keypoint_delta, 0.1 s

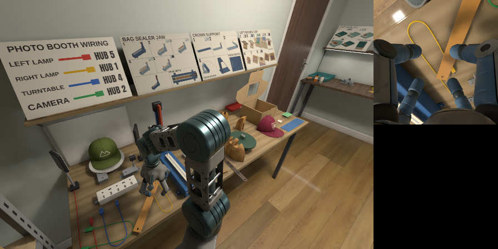R -139 642 457, -1 100 2, -76 -2 65, 67, tips 0 -43 157, 43 0 157, 0 43 157, -43 0 157. Base. Head -52 33. Camera 750, 0 55 84, 100 0 0

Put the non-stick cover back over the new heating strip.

R473504461494498488508500502t500499500i500500500m500500500r500500500 B500500500 E500501
